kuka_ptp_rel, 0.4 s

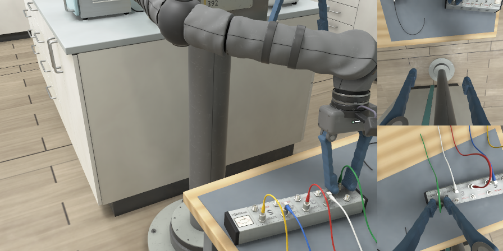R joints 85 12 -91 57 -131 96 30, 702 -85 54, 17 -5 -98, -22 -97 1, 20. L joints 113 19 -92 106 -102 109 -142, 416 2 262, 0 0 -100, -24 -97 0, 124. Camera 1103 -607 546, -77 37 -52, 43 90 -1

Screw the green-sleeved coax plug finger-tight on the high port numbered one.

R: PTP_REL {A1 -0.06, A2 1.68, A3 0.31, A4 -1.93, A5 8.70, A6 -3.57, A7 -43.01}
